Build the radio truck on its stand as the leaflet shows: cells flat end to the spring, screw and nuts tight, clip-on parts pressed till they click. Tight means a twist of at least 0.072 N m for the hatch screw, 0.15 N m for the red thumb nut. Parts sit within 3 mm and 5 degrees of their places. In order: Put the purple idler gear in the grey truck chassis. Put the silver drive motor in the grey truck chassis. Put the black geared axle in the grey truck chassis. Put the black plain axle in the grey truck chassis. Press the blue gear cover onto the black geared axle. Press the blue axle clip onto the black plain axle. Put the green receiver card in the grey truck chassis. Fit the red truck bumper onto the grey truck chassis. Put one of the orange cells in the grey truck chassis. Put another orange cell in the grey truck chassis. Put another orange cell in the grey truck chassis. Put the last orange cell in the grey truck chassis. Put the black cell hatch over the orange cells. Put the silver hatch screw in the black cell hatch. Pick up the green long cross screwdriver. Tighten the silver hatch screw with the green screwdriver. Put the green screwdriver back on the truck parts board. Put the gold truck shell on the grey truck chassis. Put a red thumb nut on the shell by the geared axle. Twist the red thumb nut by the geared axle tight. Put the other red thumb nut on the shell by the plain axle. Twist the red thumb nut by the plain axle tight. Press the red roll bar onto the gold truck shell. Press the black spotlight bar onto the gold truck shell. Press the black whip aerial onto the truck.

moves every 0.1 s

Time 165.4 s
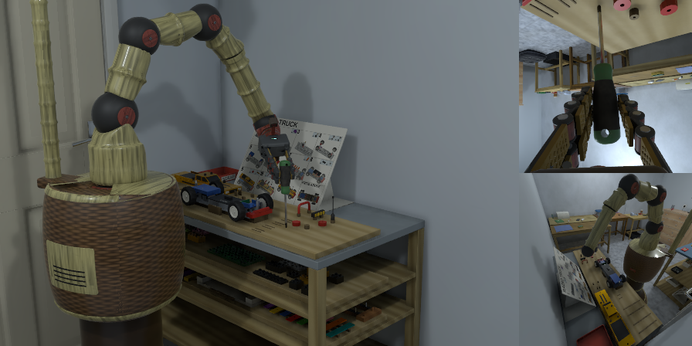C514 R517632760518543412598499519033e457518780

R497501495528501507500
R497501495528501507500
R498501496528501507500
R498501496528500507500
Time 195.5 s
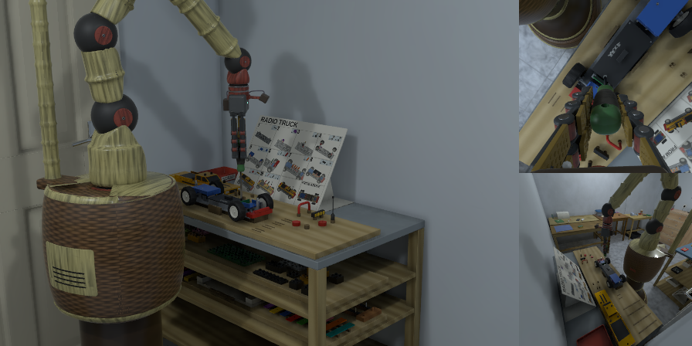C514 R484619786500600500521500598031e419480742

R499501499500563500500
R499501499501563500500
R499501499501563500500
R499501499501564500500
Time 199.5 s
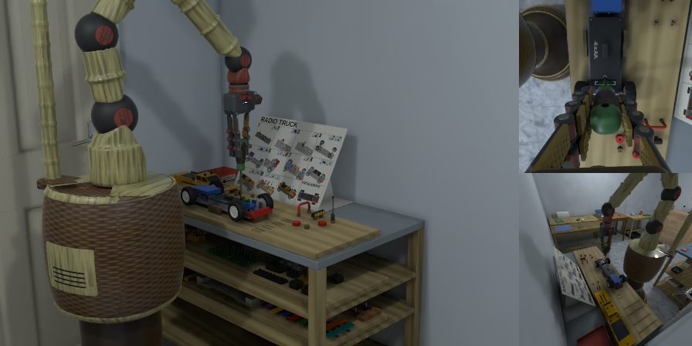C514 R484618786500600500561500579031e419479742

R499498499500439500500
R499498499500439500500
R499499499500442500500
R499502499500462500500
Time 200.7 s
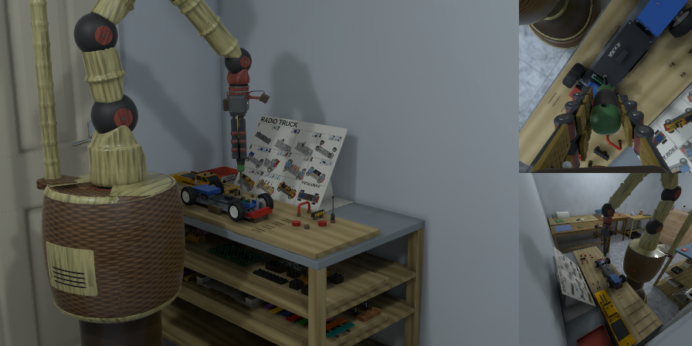C514 R484619786500600500521500598031e419480742

R499501499501563500500
R499501499501563500500
R499501499500563500500
R499501500500564500500
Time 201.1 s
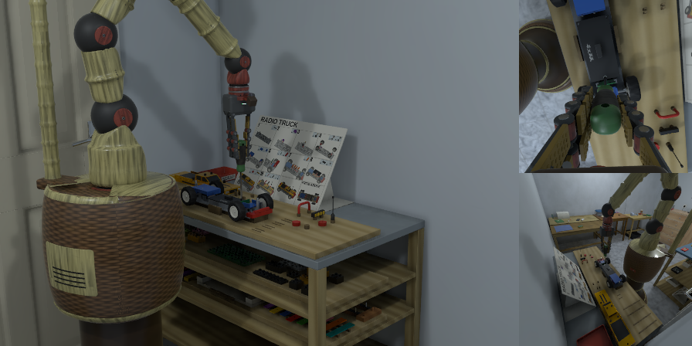C514 R484619786500600499589500545031e419480742

R500501499501564500500
R500501499501563500500
R499501499501563500500
R499501499501564499500
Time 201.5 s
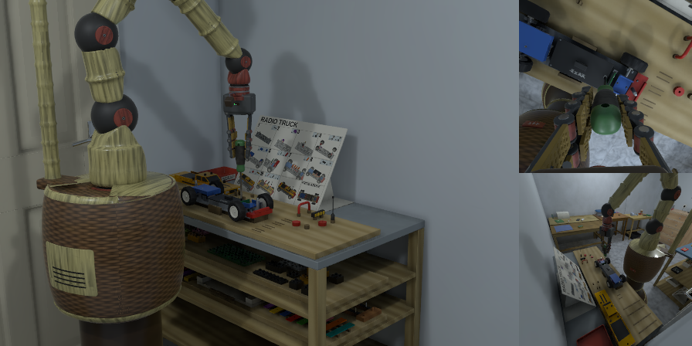C514 R485619786500600499591500459031e420480743

R499501499501564499500
R500501499501563499500
R500501499501563500500
R500501499501564499500
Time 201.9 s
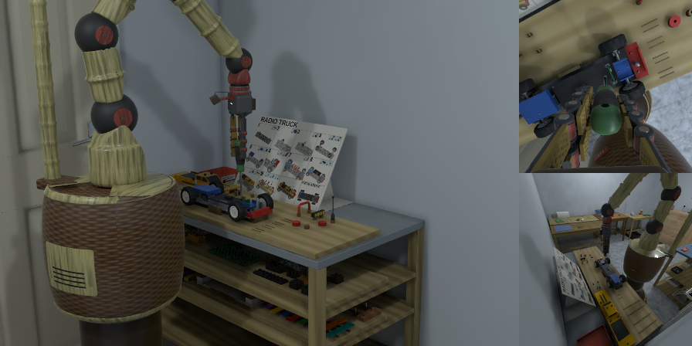C514 R485619786499600499525499403031e420480743

R499501499501564499500
R499501499501563499500
R499501499501563499500
R499501499501564499500
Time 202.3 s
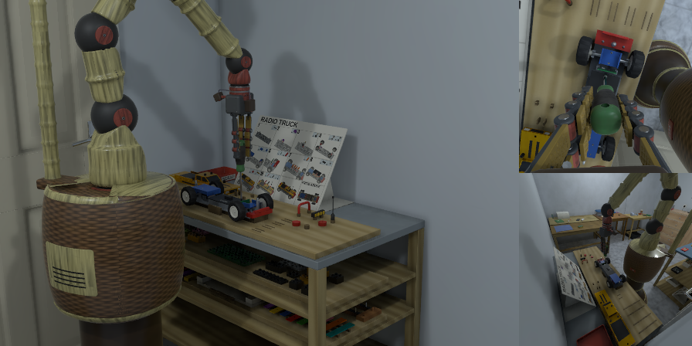C514 R485619785500600499440499420031e420480743

R499501499501564499500
R499501499501564499500
R499501499500560499500
R499501499500539499500
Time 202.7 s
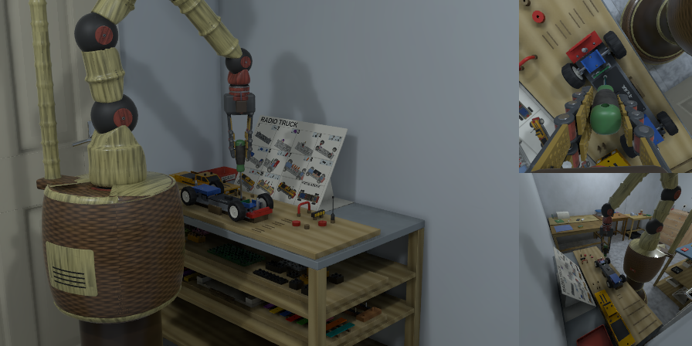C514 R484619785500600499400500491031e420480743

R499501499501517499500
hold
hold
R500501499500500500500
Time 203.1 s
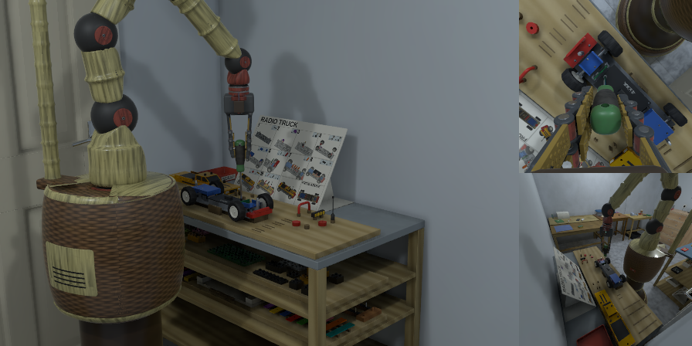C514 R484619785500600500400500498031e420480742

R500501499500499500500
R500501499500494500500
R499500499500490499500
R499498499
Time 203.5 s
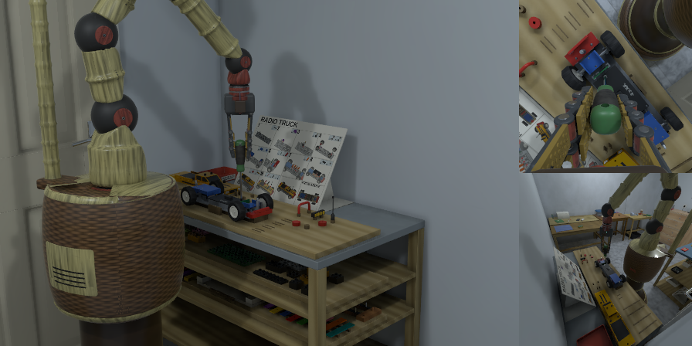C514 R484619785500600500401500490031e420480742

R500495499
R500494499500481500500
R500495499500456500500
R499498499500441501500
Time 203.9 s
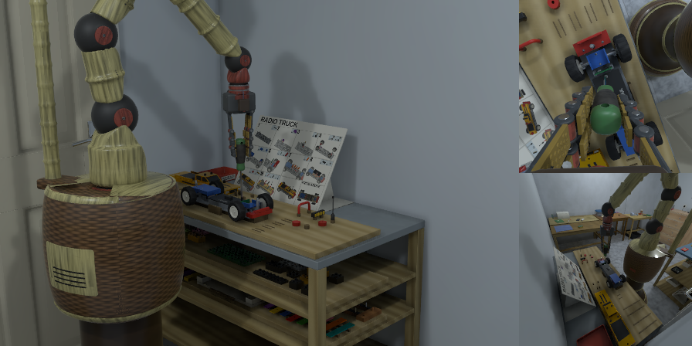C514 R484618785500600500413500452031e419479742

R500499499500439501500
R500499499500439501500
R500498499500439500500
R499498499500438500500
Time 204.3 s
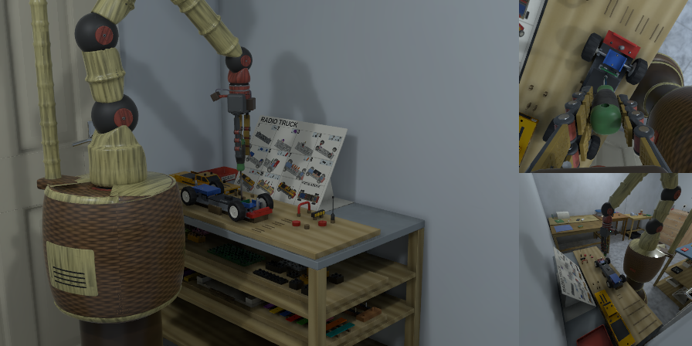C514 R485618785500600500481500402031e419479742

R499498499500438500500
R499498500500438501500
R499498500500439501500
R499499500500439500500
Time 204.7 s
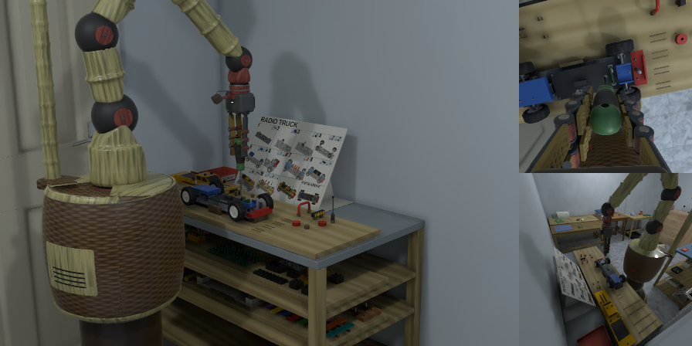C514 R485618786500600500555500416031e419479742

R499499499500438500500
R499498499500438500500
R499498499500438500500
R499498499500438500500
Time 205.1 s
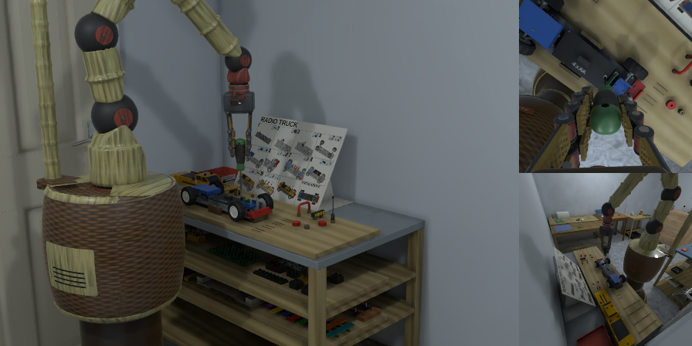C514 R484618786500600500600500501031e419479742

R499499499500438500500
R499498500500439500500
R499498499500439501500
R499498499500438501500
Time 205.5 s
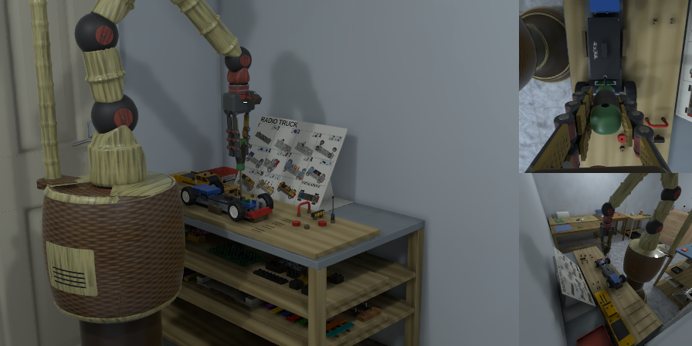C514 R484618785500600500563500577031e419479742

R499499499500438500500
R499499499500438500500
R499498499500441500500
R500501499501461500500
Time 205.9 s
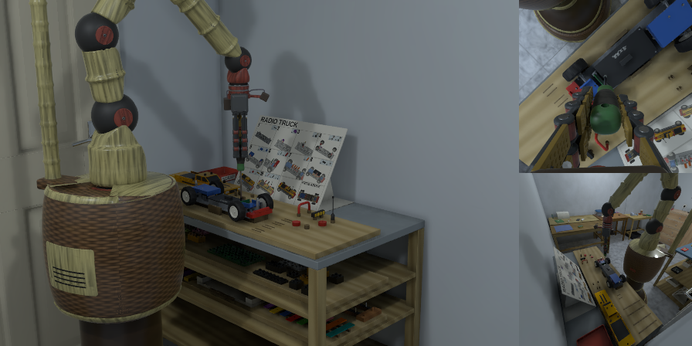C514 R484618785500600500484500599031e419479742

R500503499501484500500
R499503499500497500500
hold
hold
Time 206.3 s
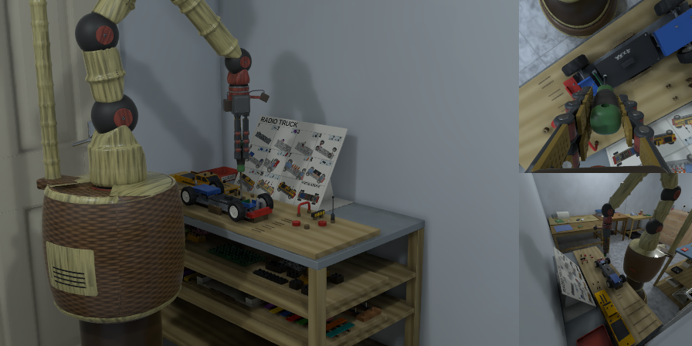C514 R484619786500600500478500598031e420479742

hold
hold
R499501499500524500500
R499501499500548500500
